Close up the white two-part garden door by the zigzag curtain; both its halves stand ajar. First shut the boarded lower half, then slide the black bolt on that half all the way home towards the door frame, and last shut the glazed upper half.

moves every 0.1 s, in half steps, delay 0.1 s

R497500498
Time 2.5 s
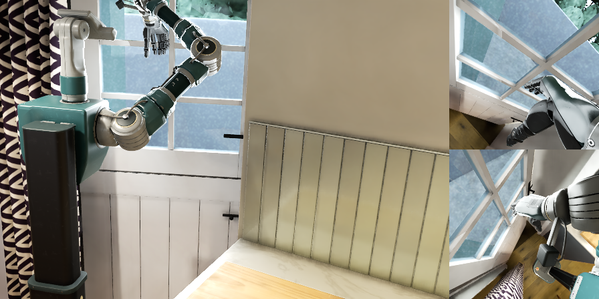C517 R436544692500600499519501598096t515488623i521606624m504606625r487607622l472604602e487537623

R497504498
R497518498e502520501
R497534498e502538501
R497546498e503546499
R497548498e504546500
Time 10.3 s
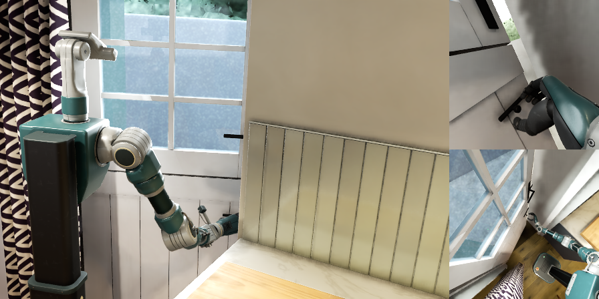C517 R517719710505533594594465507041t514519624i521575625m504575625r488576622l472577609e471676592

R500510531i500496500m500496500r500495500
R499506521t500504500i500496500m500496500r500495500l500495500
R499502513t500504500i500496500m500496500r500495500l500495500
R499500506t500504500i500496500m500496500r500495500l500495500
Rt500504500i500496500m500496500r500495500l500495500
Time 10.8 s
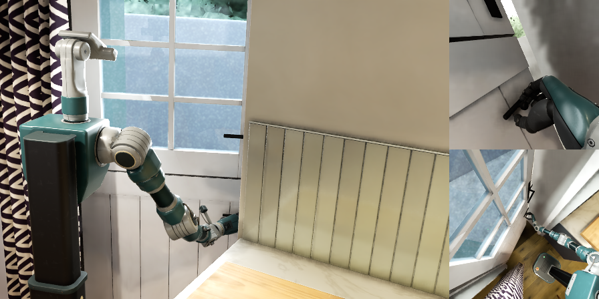C517 R518721717505533594594465508028t515525624i521568625m504568625r488567622l472569609e471672604

Rt500504500i500496500m500496500r500495500l500495500
Rt500504500i500496500m500496500r500495500l500495500
Rt500504500i500495500m500496500r500494500l500495500
Rt500504500i500495500m500496500r500494500l500495500
Rt499504500i500495500m500496500r500494500l500494500
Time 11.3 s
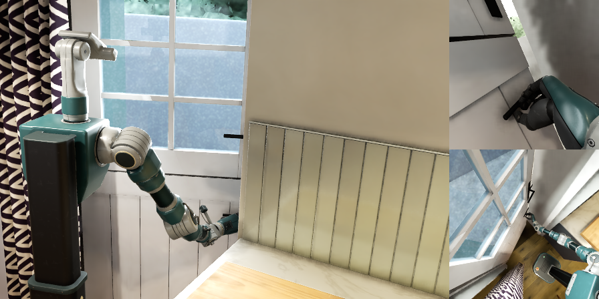C517 R518721717505533594594465508016t516531624i521562625m504562625r488559622l472561609e471672605

Rt499504500i500499500m500496500r500494500l500494500
Rt500504500m500496500r500495500l501494500
R497498498t500505500m500496500
Rt500505500m500495500
R496498488500502500500t500500499m500495500
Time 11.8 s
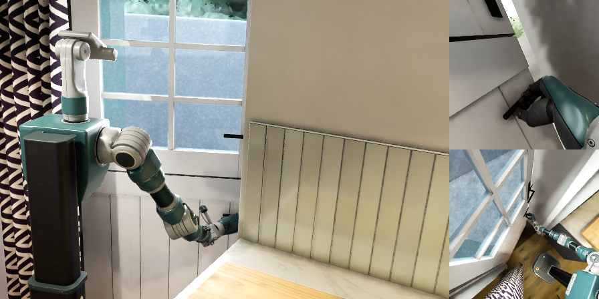C517 R518722717505533594594465508007t515537625i521562626m504556626r488551622l473553609e471672605

R494498475500504500500t500502499i500498499m500499499r500501500l500502500
R490498459500506500500t502516494i499490497m500496497
R485498444500508500500t503530487i499483494m501492495
R481496427501512498500t505537480i499477491m501488494
R477496415501514498500i499477490e475526419
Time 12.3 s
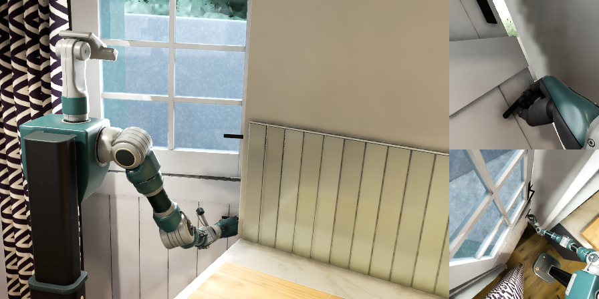C517 R516722708509534594594466503003t515540624i521562626m504555625r488552622l473555609e469676596

R477496413500516500500e473522418
R476494414500516500500t504534481i495477490m500494496
R474494416501514498500
R473496418501514498500
R471498418501514498500
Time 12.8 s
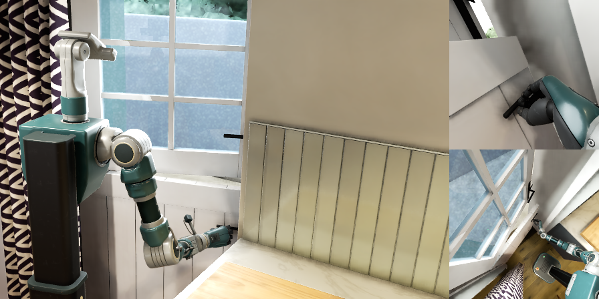C517 R509722686522534592593465490001t515541624i521561625m503551624r488552622l473555609e460682574

R469498417500514500500
R466498418500516500500e468496438
R465498420500516500500e485490441
R464498421500514500500e494488442
R463498423500514500500m501495498e496486446
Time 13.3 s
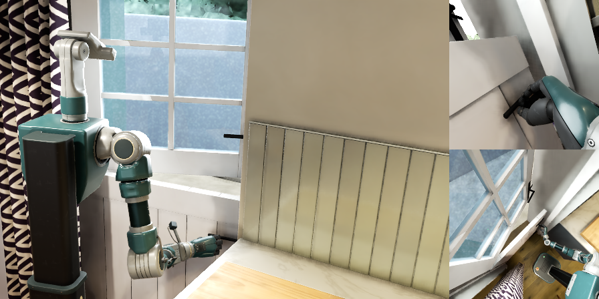C517 R499721665534534588591466478001t514541624i520561625m503551624r488552622l473555609e451682557

R466498430500512500500e492488453
R470498439500510500500e486490461
R476498455500508500500e496490472
R482500465500506500500e510490480
R490500478e510494487
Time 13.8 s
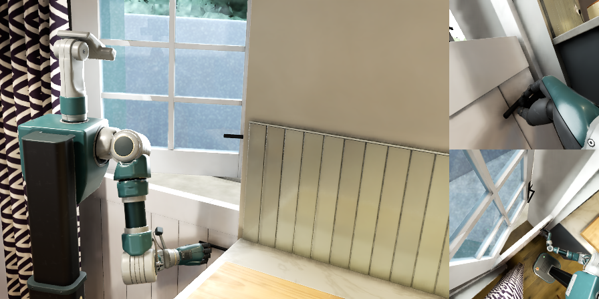C517 R490721650542534584589466469001t514541624i520561625m503551624r488552622l473555609e448679546

R495498485500502500500e504496490
hold
hold
R504500486
R511500483
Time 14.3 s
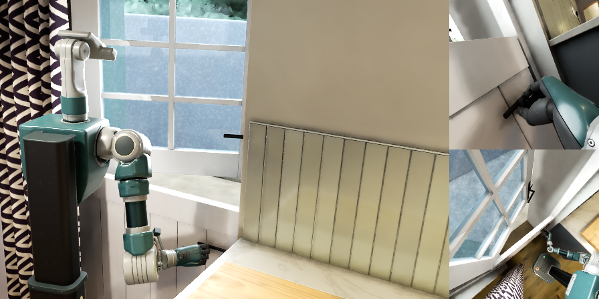C517 R489721648543534584588466468001t515541624i520562626m503551624r488552622l473555609e449679544

R521500478
R527498475
R529498473
R527500475
R525500475
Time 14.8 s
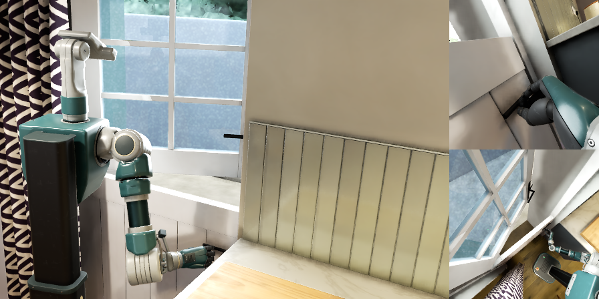C517 R495721645543534584589466468001t515540624i520562626m503551624r488552622l473555609e452677542

R522498476
R517500480
R514500481t505536480i500478491m501494496
R513500482
R513498482
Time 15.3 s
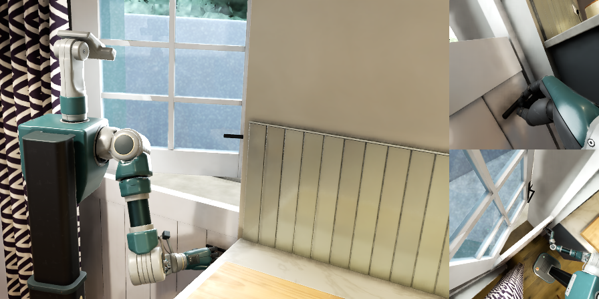C517 R498721643542534584589466469000t516539624i524559625m504549623r488552622l473555609e454676540

hold
R512496484t504538479i494482492
hold
R516498482
R519498481
R520498479499504497500
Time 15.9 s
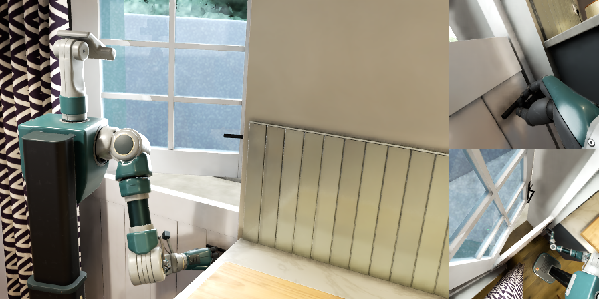C517 R498721643542534584589466469000t516538625i522559625m504547621r488552622l473555609e454676540

hold
hold
R507500488t503531486i498486494m500499499
R499500494t501511497i499495499m500499500
R498500496t500499500i500501500m500501500
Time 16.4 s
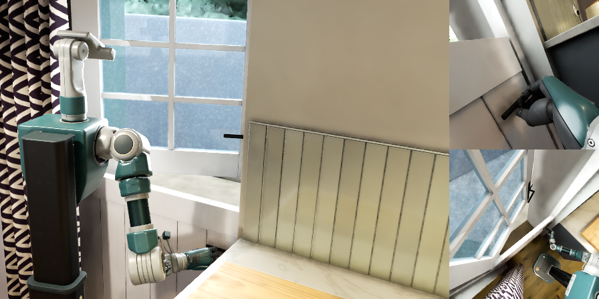C517 R499721643543534584589465469000t516537625i522559625m504547621r488552622l473555609e454676540

R499500494t500498500r500502500l500502500
R497498498t499499499i500501499m500502499r500503500l500503500
R494498501t499500499i500502500m500503500r500503500l500503500
Rt499497499i500506500m499509501r500507500l500507500
R494498501t499491499i500512500m499517503r500510499l499511500
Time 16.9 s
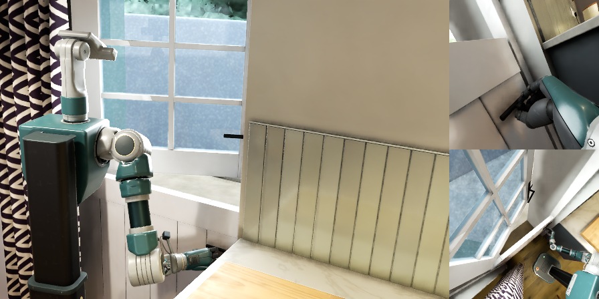C517 R499721643544534583588465468008t516532625i522561625m504549621r488555622l473557609e453676540

R493494493t499487500i499515500m499524503r500514500l500513500
R490492482m501520502l500511500
R487488475i499503500m501510501r500511500l500510500e505488477
R488488474i499498500m501502501
R490490478r500504500
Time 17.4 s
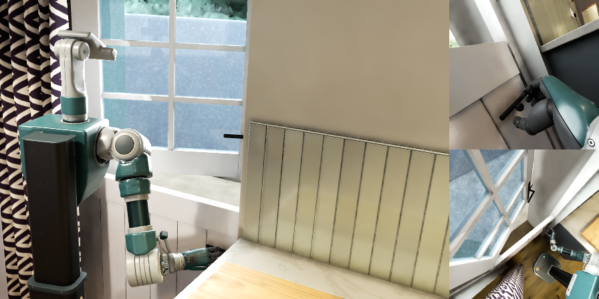C517 R496720640544534583588465468042t515520625i521577625m504576625r488571622l472574610e453675537

R492492486i500499500
R494496494
hold
hold
hold
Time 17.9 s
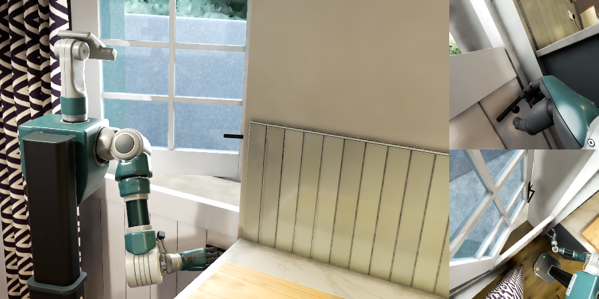C517 R495718636544534583588465468041t515519625i521575625m504575625r487575622l472578610e453673534

hold
hold
hold
R499500502
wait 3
R499496502
R499486502e501486498
R498472499e500472500
R498460499e501460498
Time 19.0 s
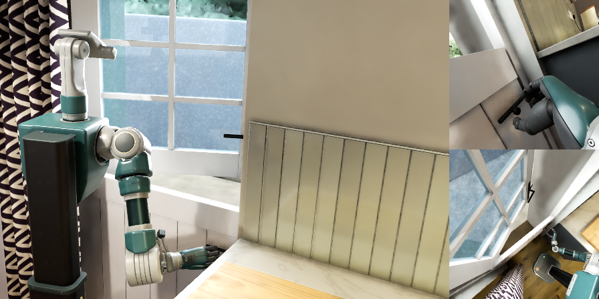C517 R495716637544534583588465468041t515519625i521575625m504575625r487575622l472578610e453672534

R498450499e502456497
R499450502e502456497
R499456502e501458498
R499460502e502460501
R497460501e502460501
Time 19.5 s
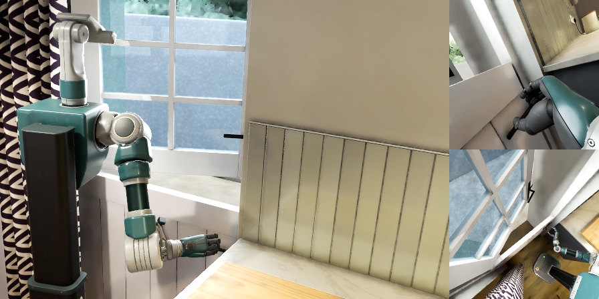C517 R495704637544534583588465468041t515519625i521575625m504575625r487575622l472578610e453661534

R497460501e502460501
R497458501e500458500
R497458501e500458500
R498458499e501458498
R500460500e502460501
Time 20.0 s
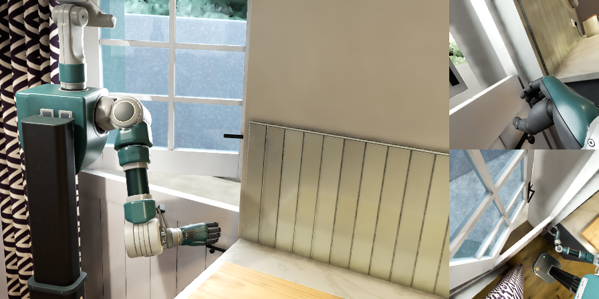C517 R495692637544534583588465468041t515519625i521575625m504575625r487575622l472578610e453650534

R499464502e501460503
R499472502e501462506
R497486501e502478504
hold
hold
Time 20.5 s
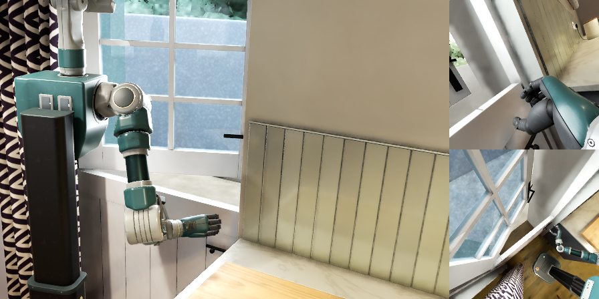C517 R495686637544534583588465468041t515519625i521575625m504575625r487575622l472578610e453640534

hold
hold
R496488510501492494500
R495474520504484486500
R494464529505474477500
R493456538505468470500
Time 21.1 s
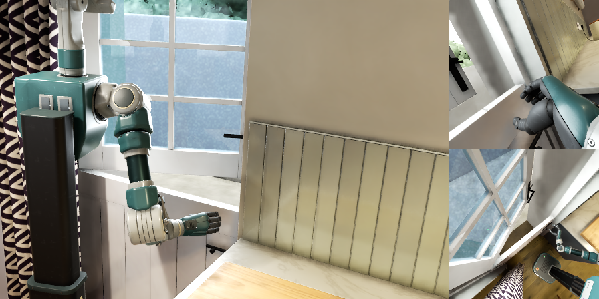C517 R495683639540531586588461473041t515519625i521575625m504575625r487575622l472578610e455640534

R491446544504464463500
R491440549501462456500
R490440550500464451500
R488442549497468448500
R489442548496472446500
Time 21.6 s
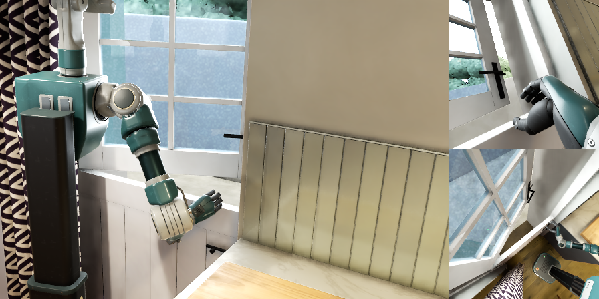C517 R492668651519518597573432499041t515519625i521575625m504575625r487575622l472578610e472635538

R490440546494474445500e572466528
R492440547491478443500e569460526
R494440548488484443500e562460522
R494438551486488442500
R494438551482490442500
